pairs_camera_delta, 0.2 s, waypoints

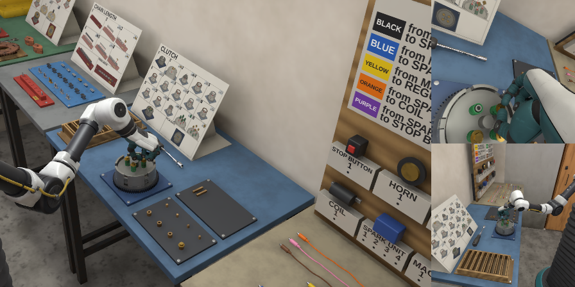R -229 57 1481, -14 82 55, 96 -2 27, 0, tips 18 36 106, 19 56 107, 7 45 64, -10 41 57, -21 41 52. Base. Camera 1852, 7 -82 -57

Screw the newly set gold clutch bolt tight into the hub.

position x=-1 y=+2 z=+1 rotation rx=-0.5 ry=+4.9 rz=+3.4 thumb thumb_x=+0 thumb_y=+1 thumb_z=+0 index index_x=+0 index_y=-1 index_z=+0 middle middle_x=+0 middle_y=-1 middle_z=+0 ring ring_x=+0 ring_y=+0 ring_z=+1 little little_x=+0 little_y=+0 little_z=+0 | base forward=+0 left=+0 turn_left=+0.0
